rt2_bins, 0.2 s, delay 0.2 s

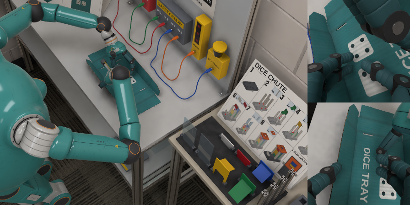R 469 40 58, 12 62 -77, 96 13 26, 54, tips 0 -36 145, 12 35 147, -12 36 147. L 563 46 20, 8 -65 -75, -80 41 -44, 11, tips 0 12 143, 12 -16 146, -12 -17 147. Base. Camera -88 -1018 1527, 35 46 -81, 82 -58 3

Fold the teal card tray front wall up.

0 127 128 128 128 128 128 187 128 128 128 128 128 128 128 128 128 128 128 128 128 128 128 158 128 129 127 128 128 128 128 128 128 128 128 128
